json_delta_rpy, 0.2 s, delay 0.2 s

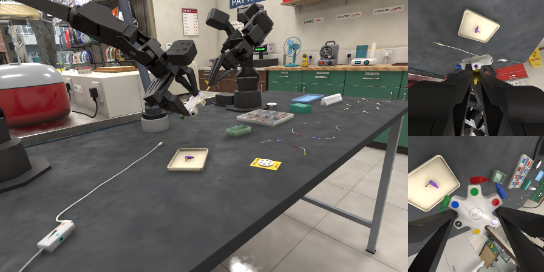R 329 -69 144, 14 63 -76, -30 76 57, 58. L 342 -13 190, -22 -73 -65, 90 -41 16, 7. Camera 796 -422 255, -73 60 -32, 65 76 -6

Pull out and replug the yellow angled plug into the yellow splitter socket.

{"right": {"position": {"x": -0.5, "y": 0.9, "z": 0.7}, "rotation": {"roll": 0.2, "pitch": 0.2, "yaw": 0.0}, "grip": 0.72}, "left": {"position": {"x": -0.1, "y": 1.4, "z": -0.1}, "rotation": {"roll": 0.1, "pitch": 0.2, "yaw": -0.1}, "grip": 0.00}}
